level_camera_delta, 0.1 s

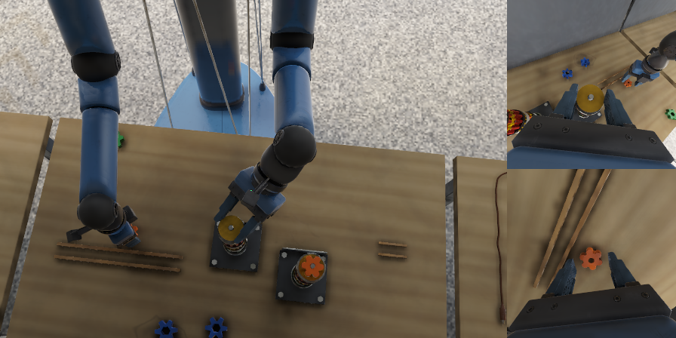R -325 1181 211, 0 100 0, -56 0 83, 60. L -54 960 180, -54 67 -52, -69 0 72, 49. Base. Camera 1220, -1 95 30, 100 1 0

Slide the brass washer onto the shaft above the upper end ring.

R500516500500500500500 L500509500500500500490 B500500500
